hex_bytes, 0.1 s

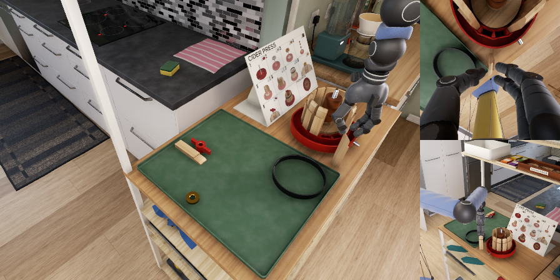R 438 565 633, 1 100 -1, 100 -1 3, 18, tips 0 -21 177, 15 20 178, -15 19 178. Base. Camera 736, -1 69 72, 100 1 0

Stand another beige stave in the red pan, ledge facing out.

80781383B80281981DE1D800800800800800800800800800800800800
